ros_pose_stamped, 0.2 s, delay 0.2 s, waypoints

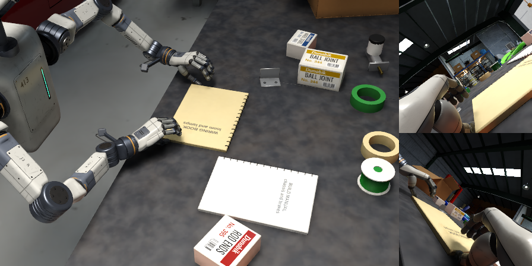R 404 174 30, 46 60 -65, 41 51 76, 32, tips 14 23 124, 21 70 125, 4 70 125, -12 71 122, -28 73 109. L 424 466 36, 74 -17 -65, -63 16 -76, 46, tips 12 -17 124, 21 -78 125, 4 -77 125, -13 -78 121, -27 -80 109. Camera 859 -894 1066, -24 71 -67, 96 29 -3
right_pose: {position: {x: 0.4039, y: 0.1744, z: 0.0303}, orientation: {x: 0.298, y: 0.859, z: 0.394, w: 0.134}}
right_gripper: {position: 0.0324}
right_thumb: {thumb_x: 0.0143, thumb_y: 0.0228, thumb_z: 0.1240}
right_index: {index_x: 0.0209, index_y: 0.0700, index_z: 0.1251}
right_middle: {middle_x: 0.0041, middle_y: 0.0703, middle_z: 0.1251}
right_ring: {ring_x: -0.0124, ring_y: 0.0710, ring_z: 0.1218}
right_little: {little_x: -0.0277, little_y: 0.0728, little_z: 0.1091}
left_pose: {position: {x: 0.4242, y: 0.4657, z: 0.0363}, orientation: {x: -0.561, y: 0.715, z: -0.325, w: 0.262}}
left_gripper: {position: 0.0458}
left_thumb: {thumb_x: 0.0120, thumb_y: -0.0166, thumb_z: 0.1242}
left_index: {index_x: 0.0209, index_y: -0.0777, index_z: 0.1254}
left_middle: {middle_x: 0.0042, middle_y: -0.0770, middle_z: 0.1251}
left_ring: {ring_x: -0.0126, ring_y: -0.0781, ring_z: 0.1215}
left_little: {little_x: -0.0271, little_y: -0.0803, little_z: 0.1090}

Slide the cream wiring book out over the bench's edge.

right_pose: {position: {x: 0.3303, y: 0.1415, z: 0.0303}, orientation: {x: 0.245, y: 0.877, z: 0.401, w: 0.100}}
right_gripper: {position: 0.0372}
right_thumb: {thumb_x: 0.0254, thumb_y: 0.0179, thumb_z: 0.1252}
right_index: {index_x: 0.0209, index_y: 0.0702, index_z: 0.1251}
right_middle: {middle_x: 0.0041, middle_y: 0.0703, middle_z: 0.1253}
right_ring: {ring_x: -0.0124, ring_y: 0.0705, ring_z: 0.1218}
right_little: {little_x: -0.0277, little_y: 0.0726, little_z: 0.1090}
left_pose: {position: {x: 0.3564, y: 0.4137, z: 0.0363}, orientation: {x: -0.504, y: 0.756, z: -0.347, w: 0.230}}
left_gripper: {position: 0.0455}
left_thumb: {thumb_x: 0.0275, thumb_y: -0.0168, thumb_z: 0.1242}
left_index: {index_x: 0.0209, index_y: -0.0773, index_z: 0.1246}
left_middle: {middle_x: 0.0041, middle_y: -0.0768, middle_z: 0.1256}
left_ring: {ring_x: -0.0126, ring_y: -0.0775, ring_z: 0.1214}
left_little: {little_x: -0.0272, little_y: -0.0803, little_z: 0.1089}
